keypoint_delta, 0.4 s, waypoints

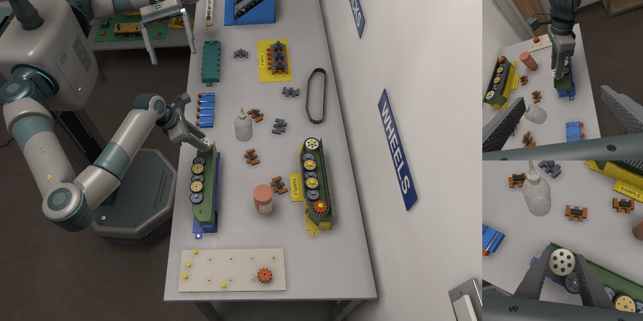R -188 979 708, 44 89 14, 30 0 -95, 43. L -271 791 927, 19 66 -73, -97 22 -6, 128. Base. Camera 1122, -5 84 54, 100 6 0

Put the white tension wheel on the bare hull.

R496516508502500492496500511 L500500499500500501499500501 B500500500
